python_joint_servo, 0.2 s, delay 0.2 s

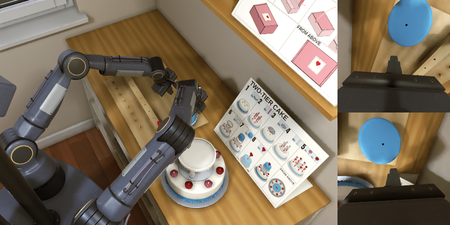R joints -2 59 17 64 -52 49 -51, 689 -110 118, 38 -1 -93, 93 -3 38, 0. L joints -11 63 10 59 -44 49 -54, 694 54 120, 38 -1 -93, -93 1 -38, 0. Torso joints 588. Base. Camera -71 -597 1238, 47 41 -78, 64 -77 -1
right.servo_j([-0.043, 1.034, 0.299, 1.116, -0.915, 0.861, -0.887])
right.gripper.move(0.000)
left.servo_j([-0.187, 1.092, 0.180, 1.022, -0.773, 0.860, -0.940])
left.gripper.move(0.000)
torso.move(0.588)
base.move(0.000, 0.000, 0.000)

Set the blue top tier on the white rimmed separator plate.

right.servo_j([-0.044, 1.029, 0.298, 1.125, -0.917, 0.859, -0.882])
left.servo_j([-0.188, 1.087, 0.179, 1.031, -0.774, 0.856, -0.936])
base.move(0.010, -0.020, 0.062)
